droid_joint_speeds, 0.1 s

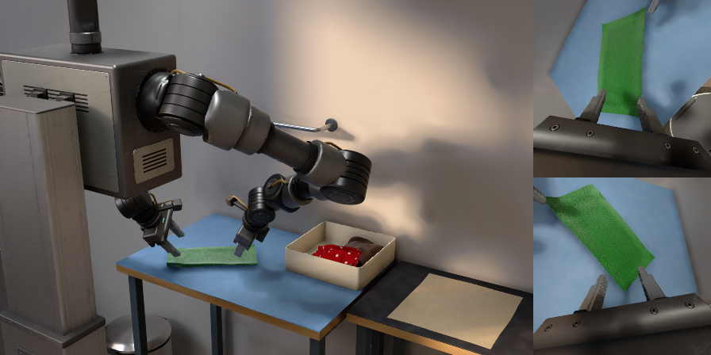R joints 55 39 -100 108 -19 -30 26, 459 -97 876, 33 53 -78, 90 8 44, 54. L joints 46 21 -105 120 -31 -90 68, 363 61 877, 61 -13 -78, -75 -39 -53, 54. Torso joints 877. Base. Camera -898 -1089 1640, 79 53 -32, 56 -83 -1

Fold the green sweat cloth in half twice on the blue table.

[0.10, -0.17, 0.11, 0.10, -0.54, -0.26, 0.98, 0.51, 0.85, -0.04, -0.63, 0.03, 0.02, 0.93, 0.09, 0.50, -0.002, 0.000, 0.000, 0.00]
